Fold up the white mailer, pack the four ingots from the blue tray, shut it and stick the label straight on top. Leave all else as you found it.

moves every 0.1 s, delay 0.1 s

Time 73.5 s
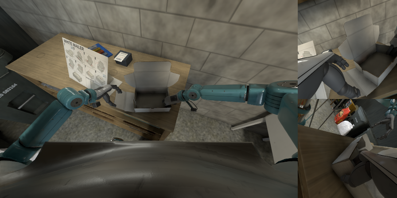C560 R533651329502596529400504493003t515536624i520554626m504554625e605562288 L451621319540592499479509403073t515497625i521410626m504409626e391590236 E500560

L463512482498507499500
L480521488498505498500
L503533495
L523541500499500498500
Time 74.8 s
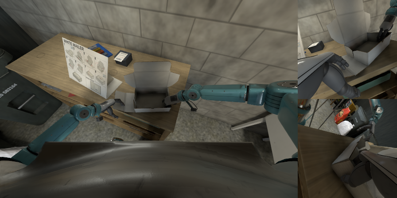C560 R533651329502596529400504493003t515536624i519554626m504554625e605562288 L452646313545589493472506404073t515497625i521410626m504409626e392591230 E500560

R500502500 L475464512501510503500e475477517
R500502500 L463468513501510504500
R500502500 L457484510500506503500
L457502507500503503500
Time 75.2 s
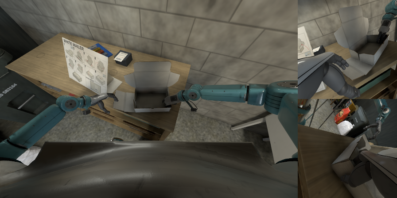C560 R533651329502596529400504493003t515536624i519554626m504554625e605562288 L440635317539591489461506408073t515497625i521410626m504409626e384583235 E500560

L463517506500501503500
L480534506
L501544506500499502500
L526535505
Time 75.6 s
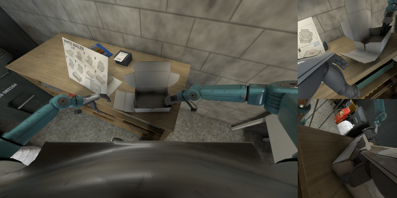C560 R533651329502596529400504493003t515536624i519554626m504554625e605562288 L428645319537592489459505409073t515497625i521410626m504409626e382581236 E500560

L543519503500500501500
L546507502
L539501501
L527493501500500498500
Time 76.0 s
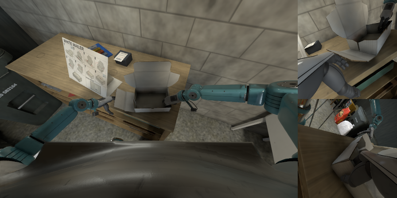C560 R533651329502596529400504493003t515536624i519554626m504554625e605562288 L444652321535593489459504409073t515497625i521410626m504409626e391590240 E500560

L517486501500500495500
L513482500499498493500
L515480499498495493500
L520479499496493496500
